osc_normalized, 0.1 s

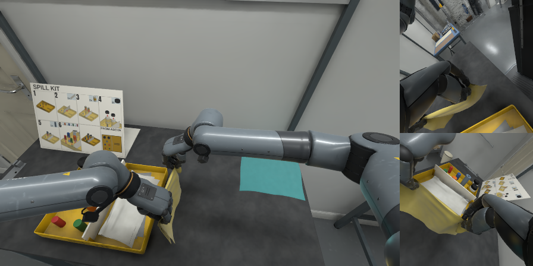R 515 44 153, 0 1 -100, 22 97 1, 0, tips 18 44 123, 25 60 123, 6 53 125, -13 53 121. L 344 92 151, 1 0 -100, 22 98 0, 0, tips 19 -45 120, 25 -60 123, 6 -43 122, -13 -48 121. Base. Head -5 46. Camera 131 -6 703, 69 -6 -72, -8 -100 0

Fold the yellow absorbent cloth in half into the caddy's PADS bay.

[0.000, 0.078, -0.018, 0.000, 0.000, 0.000, 1.00, 0.000, 0.000, 0.000, 0.000, 0.000, 0.000, 0.000, 0.000, 0.000, 0.000, 0.000, 0.000, 0.005, 0.070, -0.017, 0.000, 0.000, 0.000, 1.00, 0.000, 0.000, 0.000, 0.000, 0.000, 0.000, 0.000, 0.000, 0.000, 0.000, 0.000, 0.000, 0.000, 0.000, 0.000, 0.000, 0.000]
